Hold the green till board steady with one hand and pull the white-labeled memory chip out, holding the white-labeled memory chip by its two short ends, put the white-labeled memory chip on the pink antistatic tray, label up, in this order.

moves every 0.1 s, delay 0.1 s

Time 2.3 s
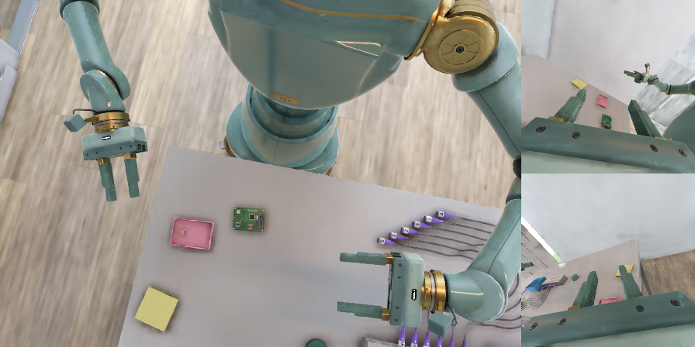C580 R438688268514521403403522491019e405686388 L533675234403523509504476597076e632674282

R538521505512502504500 L478540527494502487500
R538521507512502504500 L478540527494502487500
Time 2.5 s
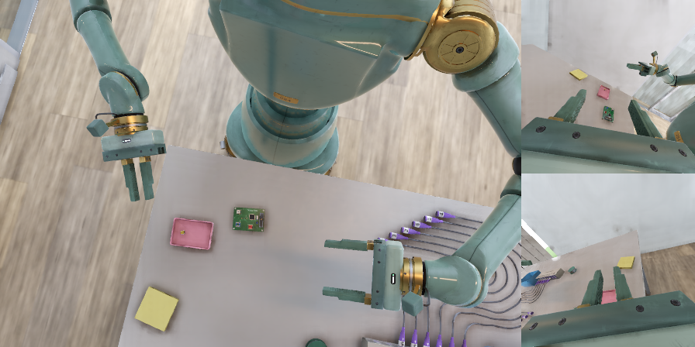C580 R446692269511529405402520494020e409692383 L528684239406533510503480598076e632675282

R538521508512501505500e527530480 L477539526494503487500
R537522508512501505500e532531480 L476539526494503487500
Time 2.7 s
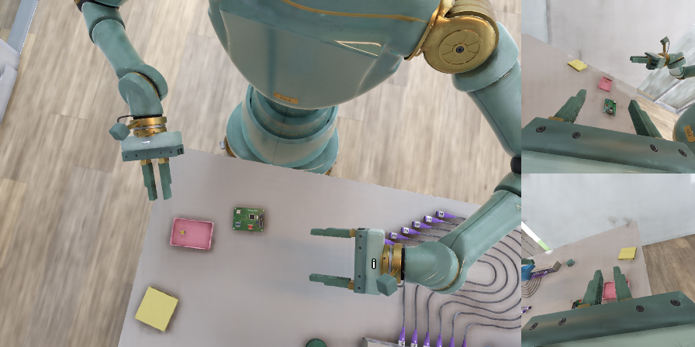C580 R454697270509538408402517497020e415698379 L523692244410542509503484599076e630676282

R536523509512501504500 L476539525494502487500
R536523511512502504500 L476540524494502487500
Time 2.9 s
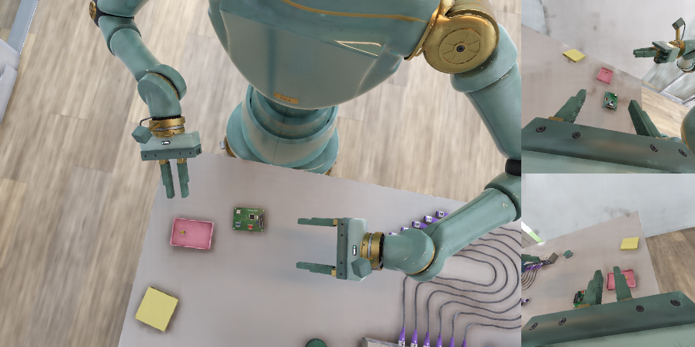C580 R462701272507545411401514499020e422704376 L518701250414550509504488599076e627678280

R536522512512502505500 L475540523494502487500
R536523511512502505500 L474538520494502487500
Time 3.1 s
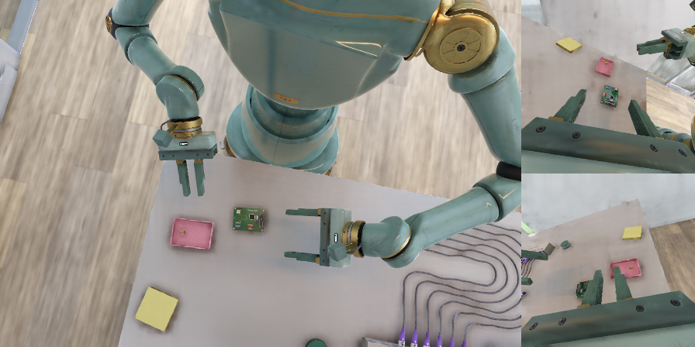C580 R469706274505553415401511501020e430710372 L513709254419558508504492600076e622681278

R535526509512502504500 L476534516494502489500
R533527507512502504500 L479528511495502491500
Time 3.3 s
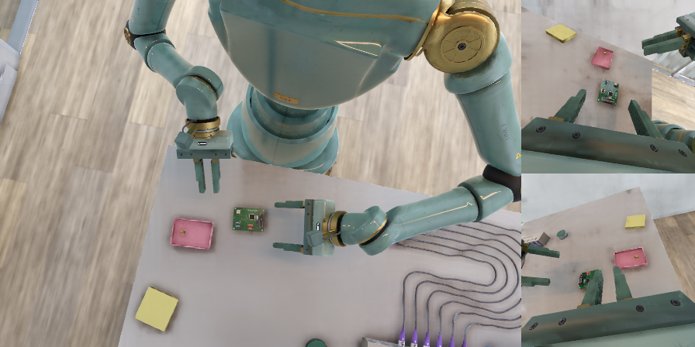C580 R477711276501560420400507503020e439714370 L508717258425565507505496600076e616684276

R527526503511502504500 L484521507496501493500
R520524498509501503500e530507493 L488514504497501495500
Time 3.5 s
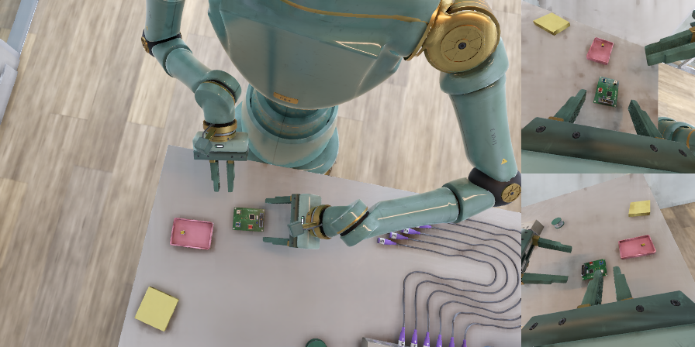C580 R484716278499566425400504505020e447716368 L504723260429570506506498600076e611686275

R511519495506501502500 L494507502499500497500
R505513494504500502500
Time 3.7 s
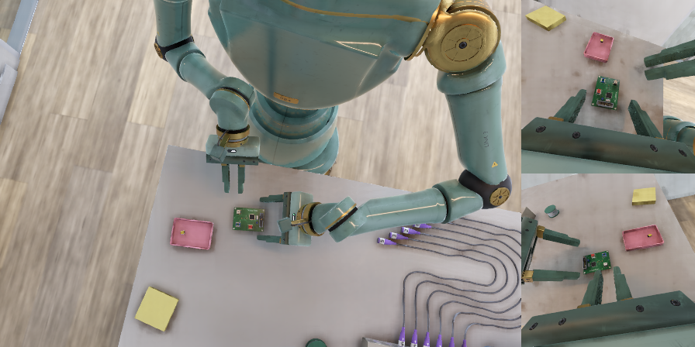C580 R487721277497570429400501506020e452717367 L502725261431572505507500600076e609687274

R501506496502500501500
hold
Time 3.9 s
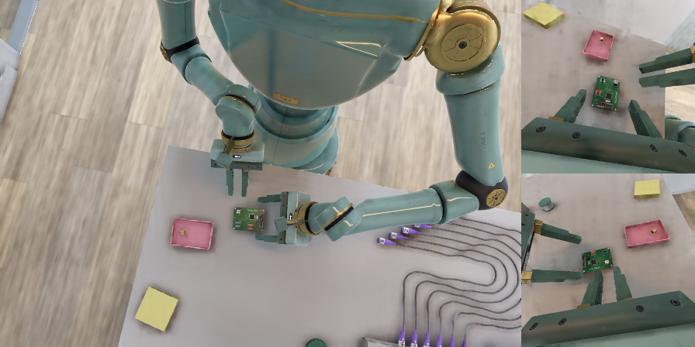C580 R488724275495572431400500506020e453717366 L502726261431572505506500600076e609687274

hold
hold
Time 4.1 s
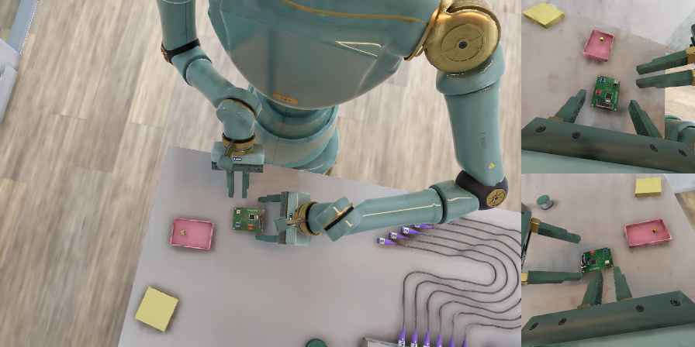C580 R488724275495572431400500507020e453717366 L502726261431572505506500600076e609687274

hold
L493507500
L486514500
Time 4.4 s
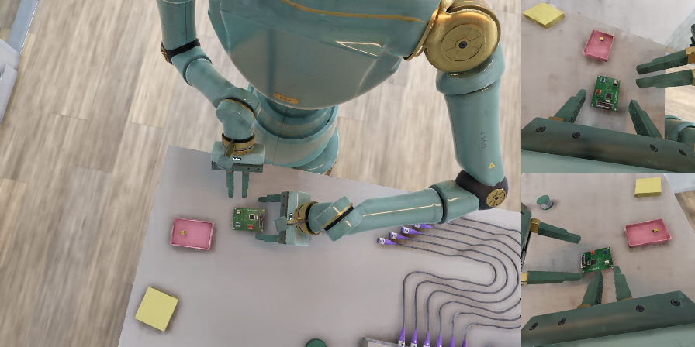C580 R488724275495572431400500507020e452717366 L501726261431572504506500600076e608687274

L486516501
L491514501
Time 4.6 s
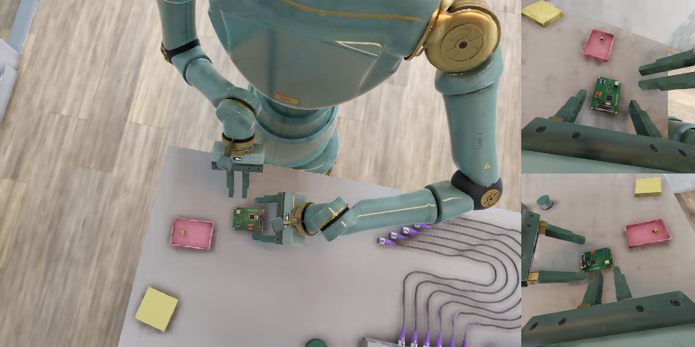C580 R488724275495572431400500507020e453717366 L498729261431572505506499600076e605689274

L495509500499500500500
L497506500
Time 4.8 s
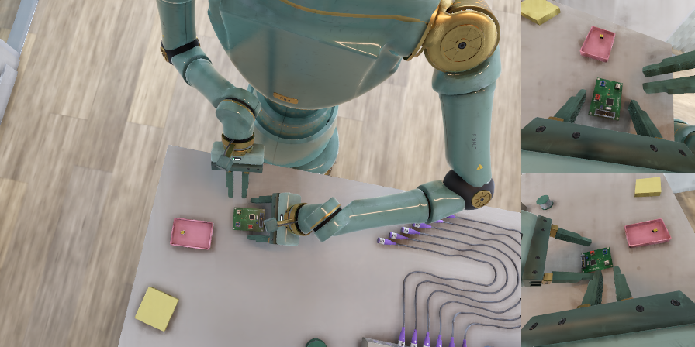C580 R488724275495572431400500507020e452717366 L497732261431572505506500600076e604691275

hold
hold
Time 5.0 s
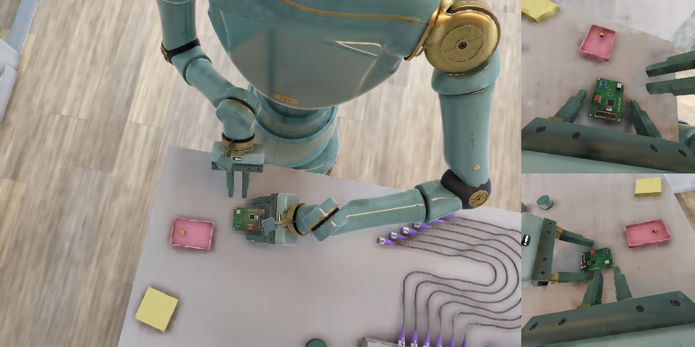C580 R488724275495572431400500507020e452717366 L496733261431572504506500600076e603691275

hold
hold
R500502492 L500499500500500500460
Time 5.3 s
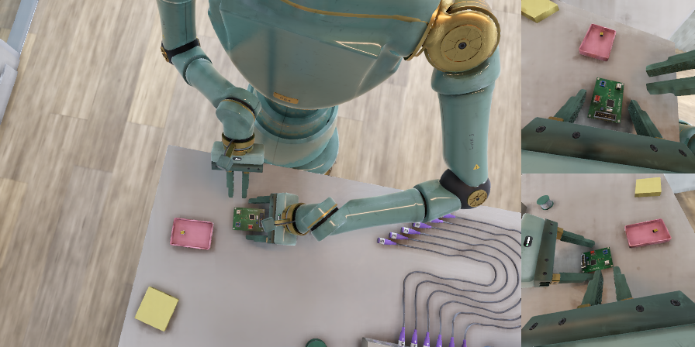C580 R488724275495572431400500507020e452717366 L496733261431572504506500600076e603691275

R500505484 L500499500500500500460
R500509479 L500500500500500500460
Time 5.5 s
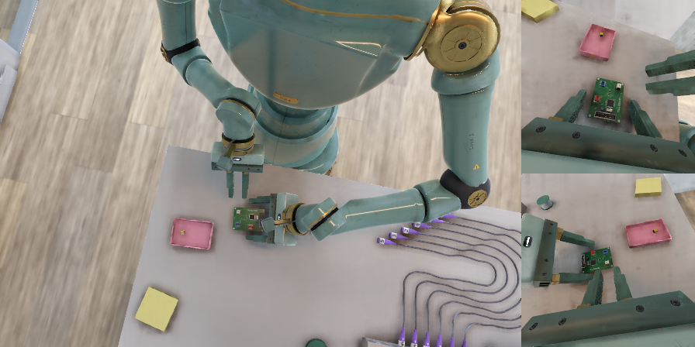C580 R488724273495572431400500507020e452717363 L496733261431572504506500600062e603691275

R500512480 L500500500500500500460
R500513485 L500500500500500500490
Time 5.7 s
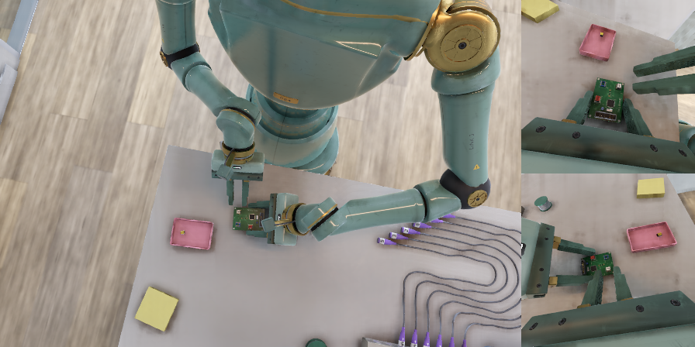C580 R488727269495572431400500507020e452716360 L496733261431572504506500600054e603691275

R500511491 L500500500500500500490
R500508496 L500502500500500500490
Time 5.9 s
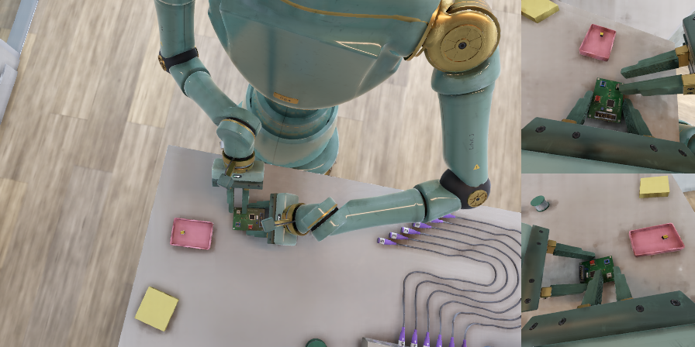C580 R488730266495572431400500507020e451716359 L496733261431572504506500600054e603691275

R500505498 L500504501
L500506501
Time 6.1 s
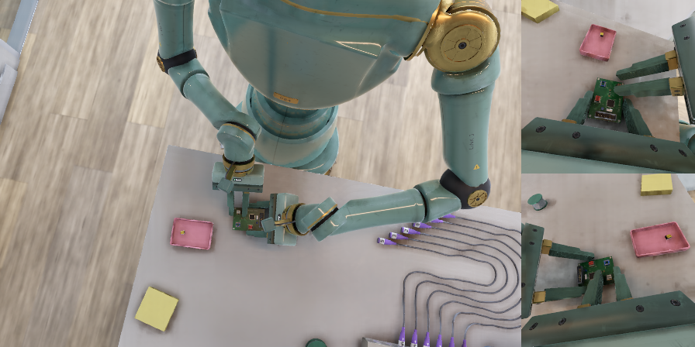C580 R488731265495572431400500507020e450716358 L496733261431572504506500600054e603691275

L500507501
hold
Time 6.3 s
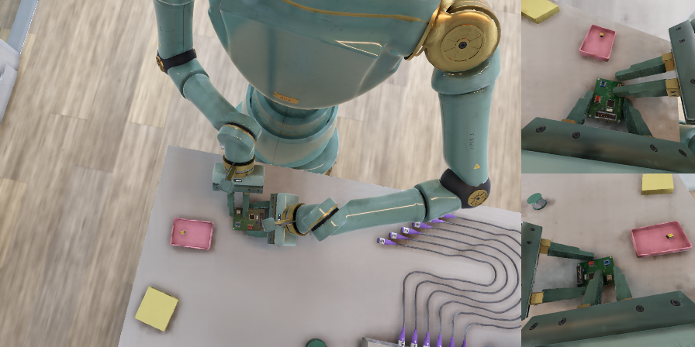C580 R488731265495572431400500507020e450716358 L496733261430572504506500600054e603691275

hold
R499500500501500500480
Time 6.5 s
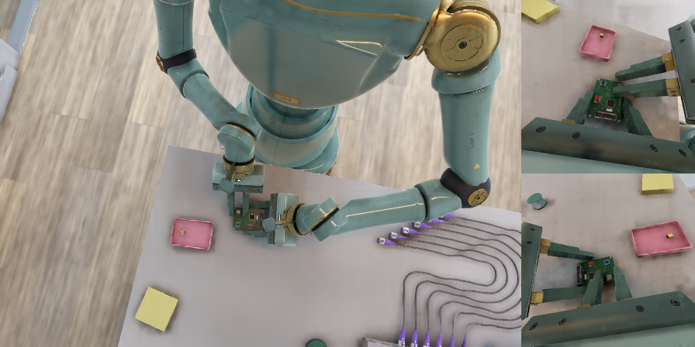C580 R488731265495572431400500507020e450716358 L496733261430572504506500600054e603691275

hold
R499499499500500500500
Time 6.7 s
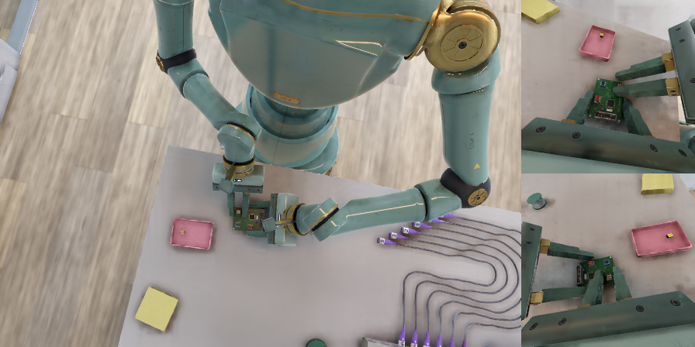C580 R488731265496573431400500506009e450716358 L496733261430572504506500600054e603691275

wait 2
R499498499
R499497499
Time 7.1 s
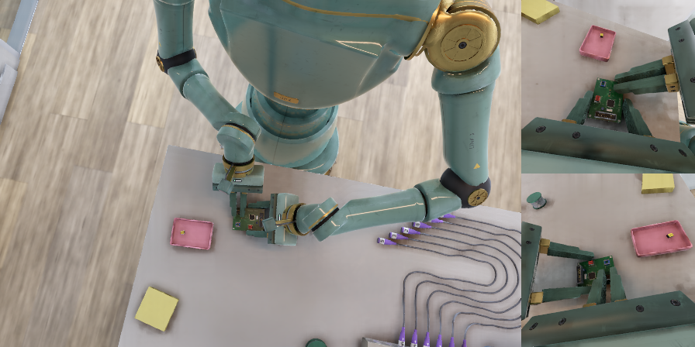C580 R488731265496573431400500506009e450716358 L496733261430572504506500600054e603691275

R499495499
R500493500
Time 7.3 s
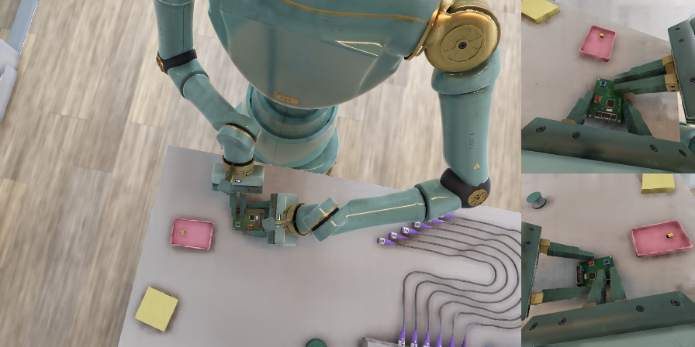C580 R487731265496573432400500506009e451716358 L496733260430571504506501600054e603691275

R500492500 L501508501
R500490500 L501507501
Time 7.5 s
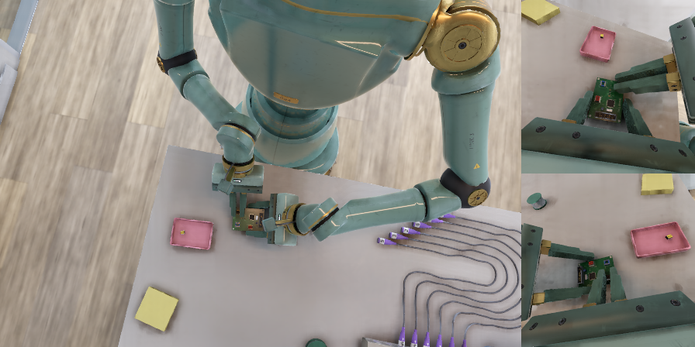C580 R488730265495573432400500506009e451716358 L496733260430571504506501600054e603691275

R500488500 L501505501
R500490501 L500502501
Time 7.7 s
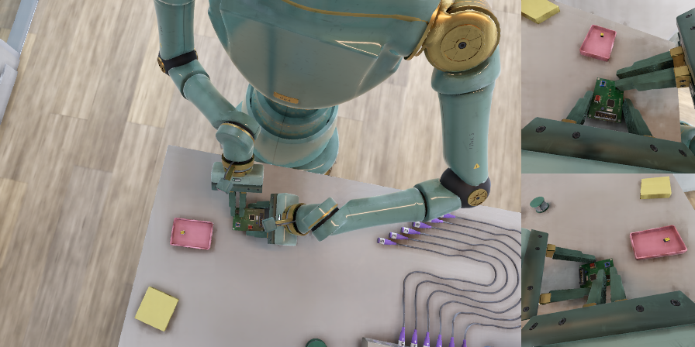C580 R487727265496572431400500506009e452716357 L496733260430572504506501600054e603691275

R500490500 L500500501
R500492500
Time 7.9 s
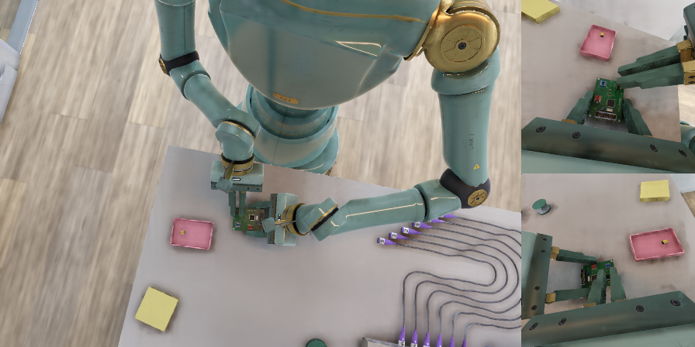C580 R487725265496572431400500506009e452716357 L496733261431572504506501600054e603691275

hold
hold
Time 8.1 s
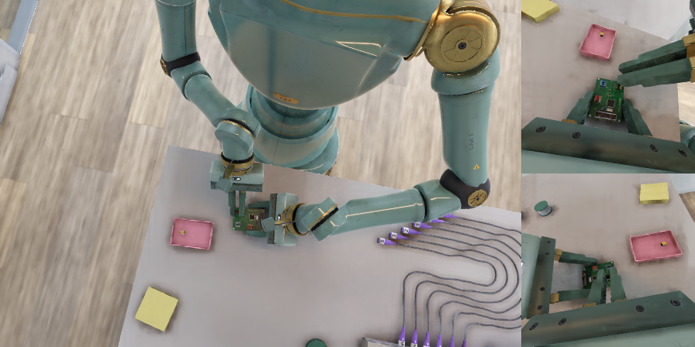C580 R487724265496572431400500506009e453716356 L496733261431572504506500600054e603691275

hold
R494498497 L500500501500500500526
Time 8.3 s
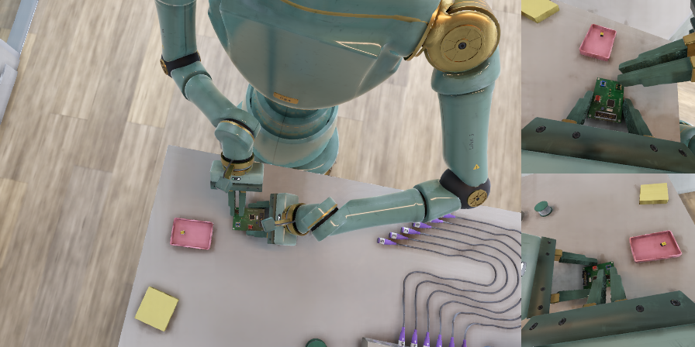C580 R487724265496572431400500506009e453716356 L496733261431572504506500600054e603691275

R486496493
R476495488
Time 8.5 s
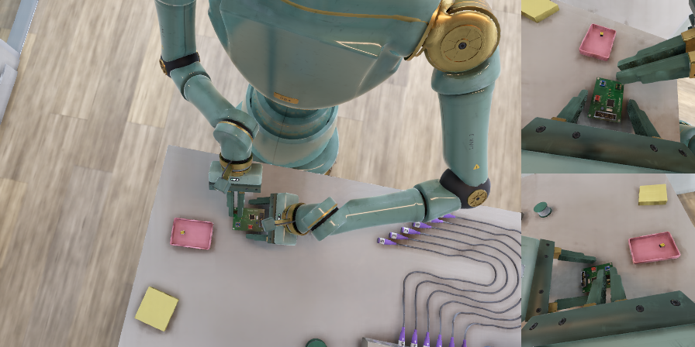C580 R485724263496572431400500506009e451716355 L496733261431572504506500600080e603691275

R468496484 L501498500
R465499482500499500500 L505491500
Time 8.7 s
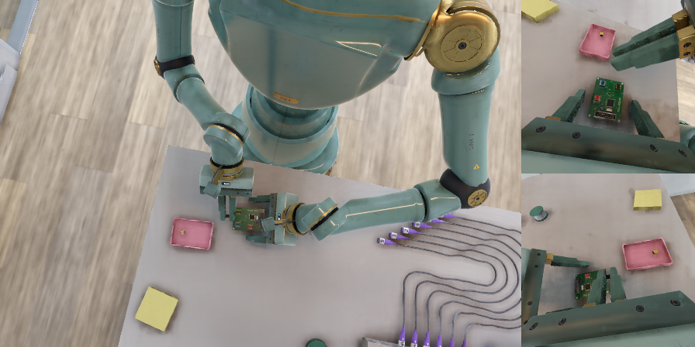C580 R478723260496573431400500507009e447714354 L496733261431572504506500600080e603691275

R465502483e476492495 L510482499
R470505485 L516471499
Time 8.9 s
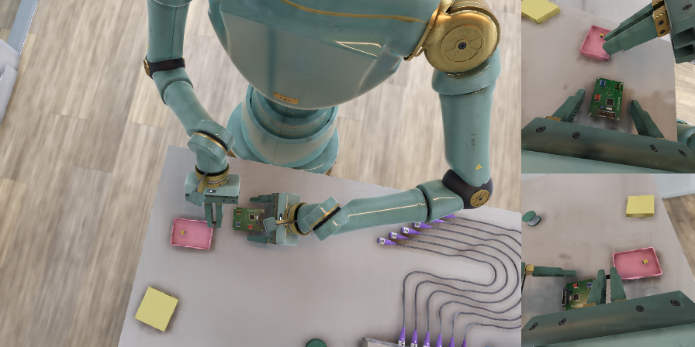C580 R471723256496573431400500506009e442713352 L498730261431572504506501600080e606689275

R476507488 L521464499
R483507492 L522465499
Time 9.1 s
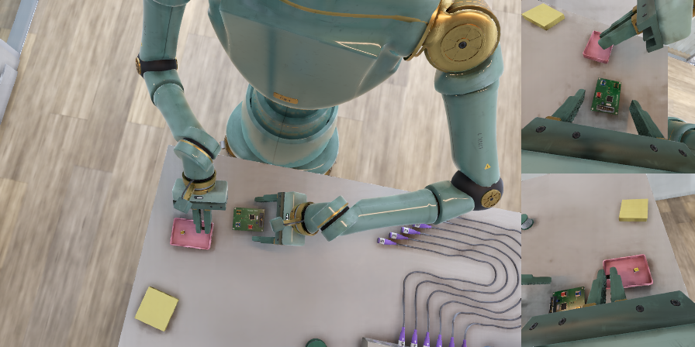C580 R466725254496573431400500506009e438711352 L502723260431572504506501600080e610686274

R490507496 L519470499
R495505498 L513478500
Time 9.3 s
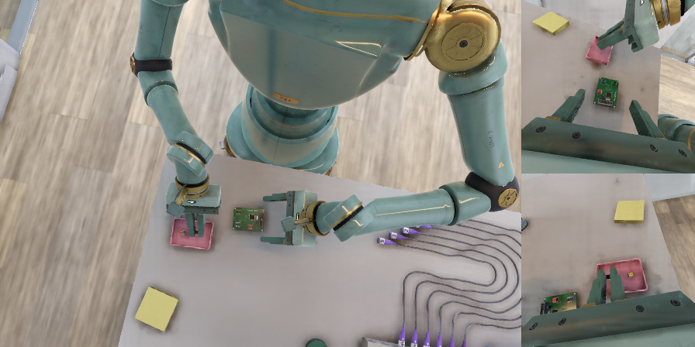C580 R463726253496573431400500506009e436711352 L506716260431572504506501600080e614682273

L509485500
L505492500
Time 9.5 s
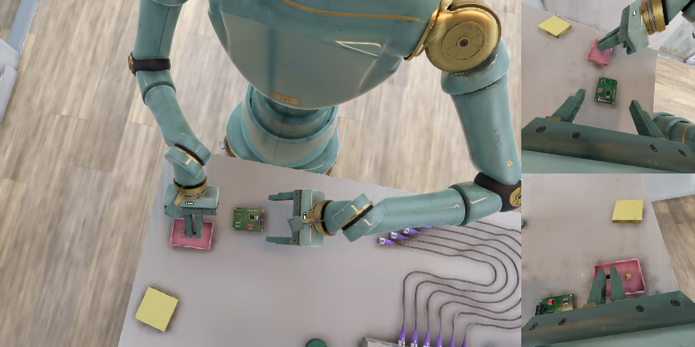C580 R463727252496573431400500506009e436710352 L508713260431572504506501600080e616680273

hold
hold
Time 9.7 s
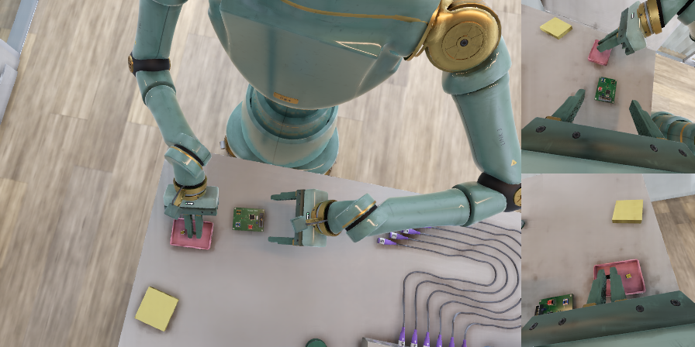C580 R463727252496573431400500506009e436710352 L509712260431572504506500600080e616679273

hold
R501504501
R501508501
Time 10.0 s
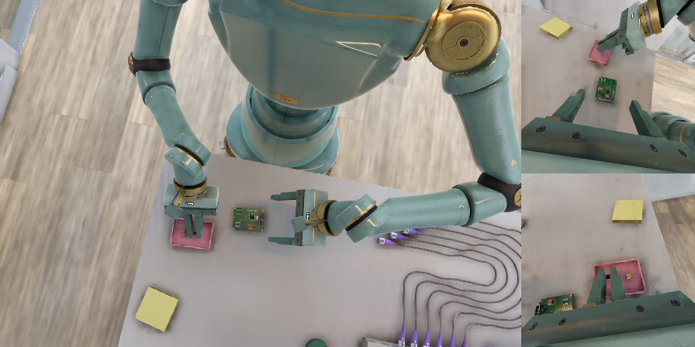C580 R463727252496573431400500506009e436710352 L509712260431572504506500600080e616679273

R501510501499499500500
R501510501
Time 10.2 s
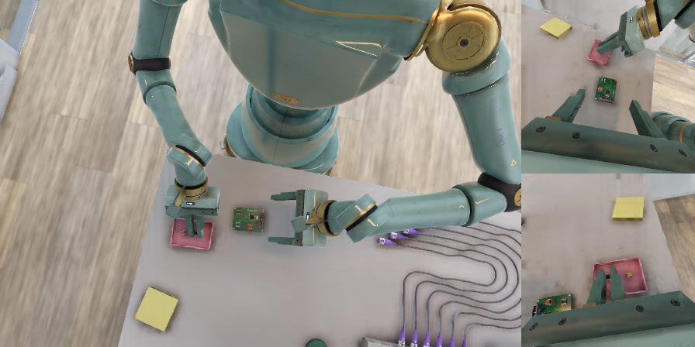C580 R463730252496572431400500505009e436711353 L509712260431572504506500600080e616679273

R500508501
R500505500
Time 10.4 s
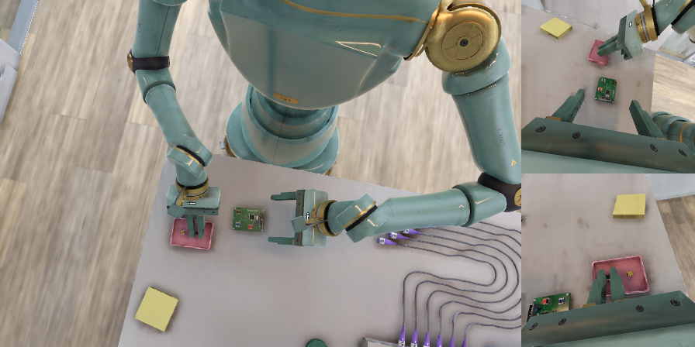C580 R463732253497572431400500505009e435711354 L509712260431572504506500600080e616679273

R500503500
hold
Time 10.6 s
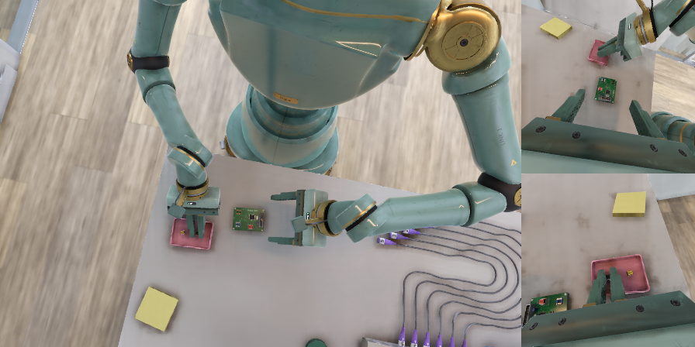C580 R463732252497572431400500505009e435711354 L509712260431572504506500600080e616679273

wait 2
R500500500
R500500500500500500510
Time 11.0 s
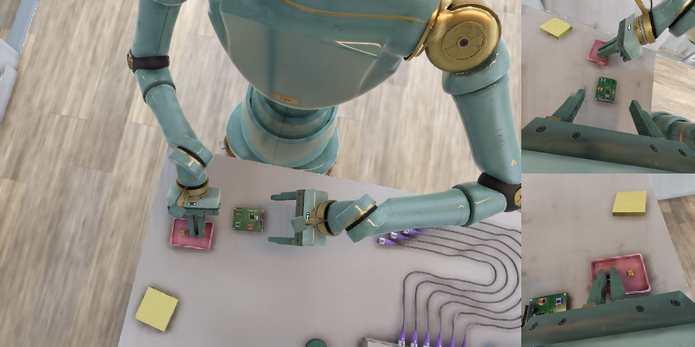C580 R463733253497572431400500505009e435711354 L509712260431572504506500600080e616679273

hold
hold
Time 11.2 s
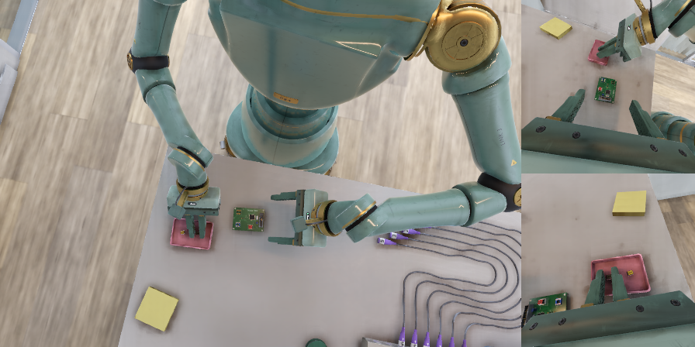C580 R463733252497572431400500505019e435711354 L509712260431572504506500600080e616679273

hold
R500499501
R500495501
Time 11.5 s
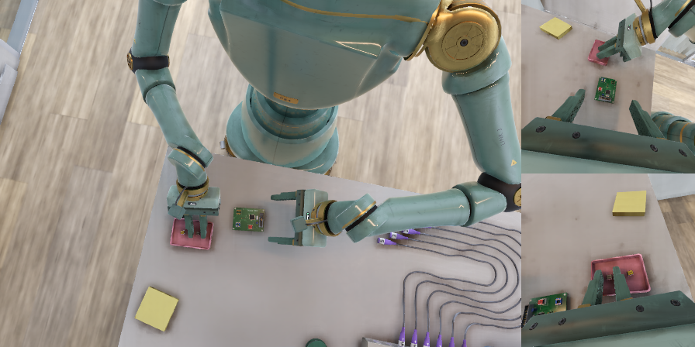C580 R463733253497572431400500505019e435711354 L509712260431572504506500600080e616679273

R500488500
R500475500
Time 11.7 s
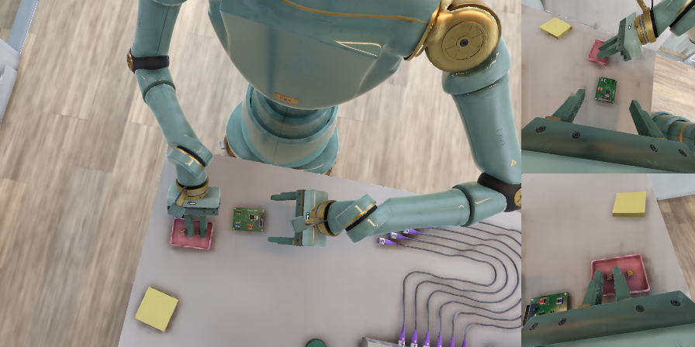C580 R463730253497572431400500505019e435710354 L509712260431572504506500600080e616679273

R500466500e505499489
R500463500e507499487
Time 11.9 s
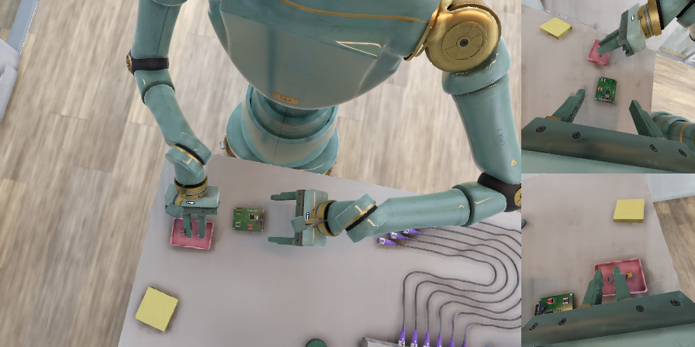C580 R463724253497572431400500505019e436710352 L509712260431572504506500600080e616679273

R500466500e507499485 L500500501
R500473500
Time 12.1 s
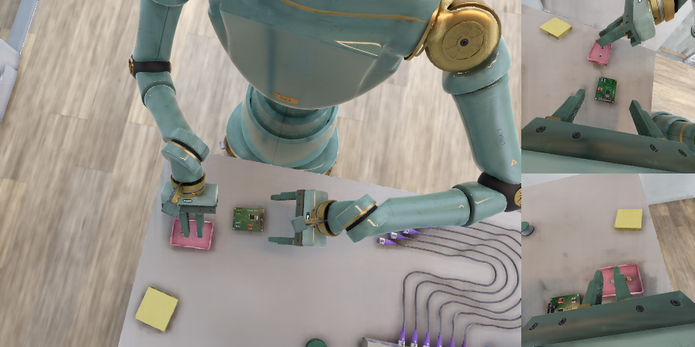C580 R463716253497572431400500505019e437710349 L509712260431572504506500600080e616679273

R500481500
R500490500
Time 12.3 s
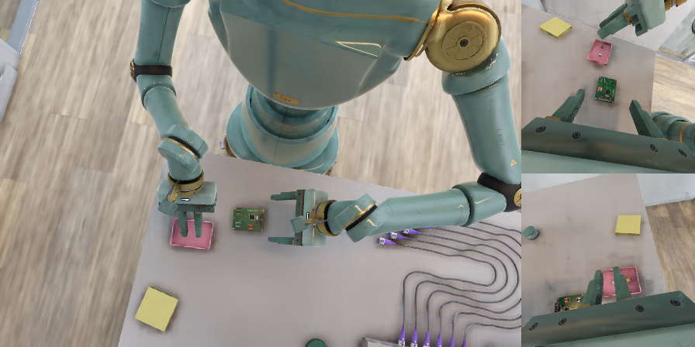C580 R463712252497572431400500505019e438710347 L508712260431572504506500600080e616680273

R500496501
hold
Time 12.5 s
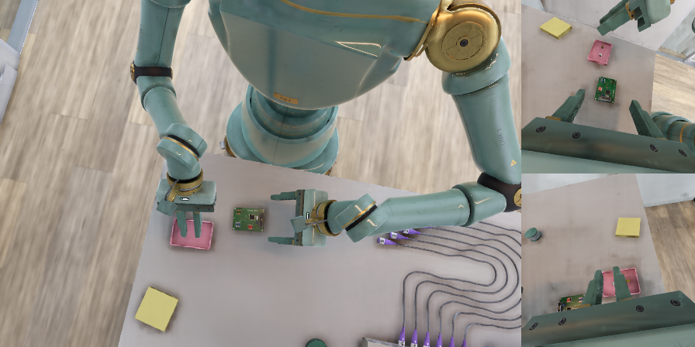C580 R463711253497572431400500505019e438710346 L509712260431572504506500600080e616680273

hold
hold
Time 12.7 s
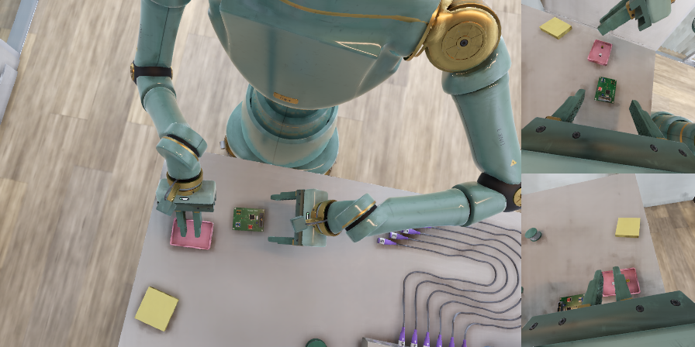C580 R463711253497572431400500505019e438709346 L508712260431572504506500600080e616680273

hold
hold
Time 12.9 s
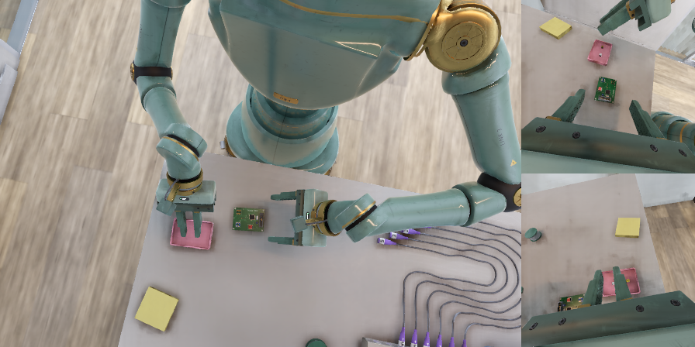C580 R463711253497572431400500505019e438710346 L509712260431572504506500600080e616680273

hold
hold
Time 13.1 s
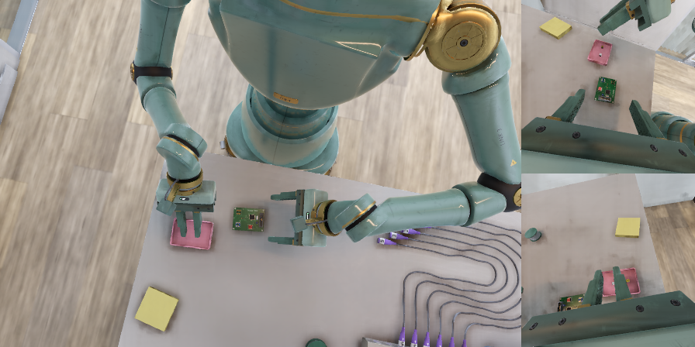C580 R463711253497572431400500505019e438710346 L509712260431572504506500600080e616680273

hold
hold
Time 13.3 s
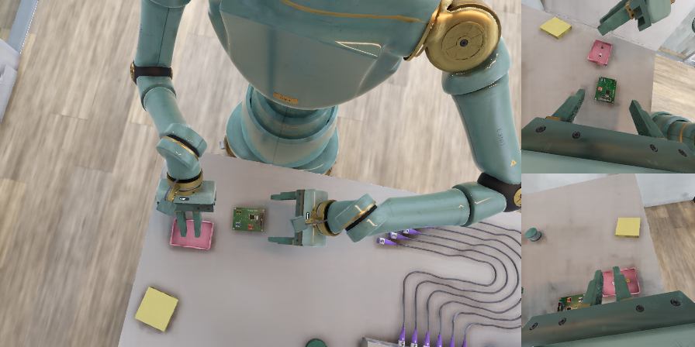C580 R463711253497572431400500505019e438710346 L509712260431572504506500600080e616680273

done
